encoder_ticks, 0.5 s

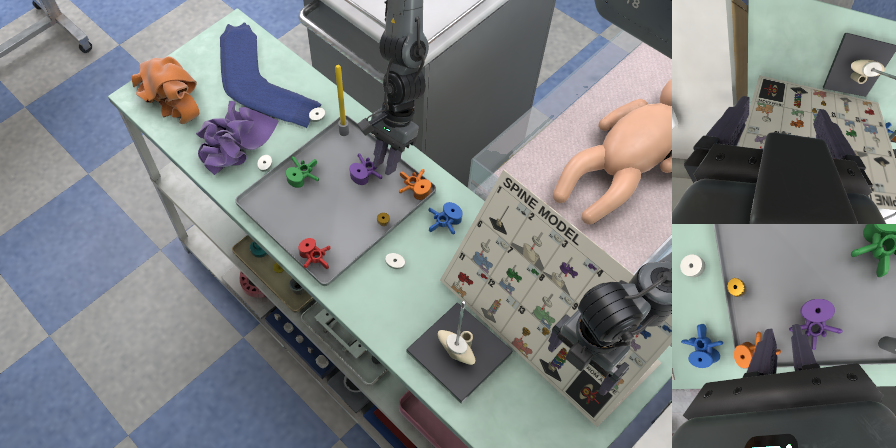R joints 2 66 -72 89 1 -18 -102, 249 -424 73, 34 6 -94, 9 -100 -3, 24. L joints -7 -2 -6 106 -13 -99 19, 388 182 236, 0 0 -100, 0 -100 0, 94. Torso joints 716. Base. Camera 949 312 1504, -31 -42 -85, -73 68 -7
2067,2795,1232,3059,2060,1838,884,24,1972,2030,1983,3248,1895,919,2262,94,716,0,0,2048

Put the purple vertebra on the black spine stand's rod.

2001,2805,1239,3033,2162,1820,965,24,1972,2031,1982,3248,1895,919,2263,94,716,0,0,2048
